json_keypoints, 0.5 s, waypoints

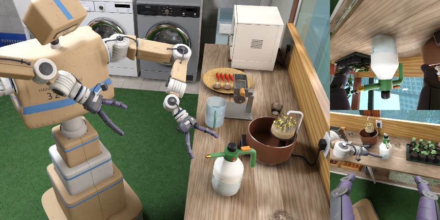R 431 62 382, 44 63 -64, 82 -58 0, 126, tips 0 -74 146, 0 74 147. L 543 378 151, 81 15 -56, -18 98 1, 126, tips 0 85 140, 0 -84 141. Camera 1223 -323 1081, -64 47 -61, 59 81 -1
{"right": {"points": [377.9, -13.4, 459.3, 371.1, 104.0, 382.4, 490.5, 19.8, 382.1], "thumb": [0.0, -74.2, 145.8], "index": [0.0, 74.2, 146.5]}, "left": {"points": [445.9, 360.2, 219.1, 530.2, 450.1, 151.7, 556.4, 306.4, 151.0], "thumb": [0.0, 84.8, 140.1], "index": [0.0, -83.9, 140.9]}}

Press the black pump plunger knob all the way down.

{"right": {"index": [0.0, 74.5, 146.9]}, "left": {"points": [426.5, 356.7, 231.6, 510.6, 446.7, 164.0, 536.8, 303.0, 163.1], "thumb": [0.0, 84.8, 140.2], "index": [0.0, -83.9, 140.8]}}
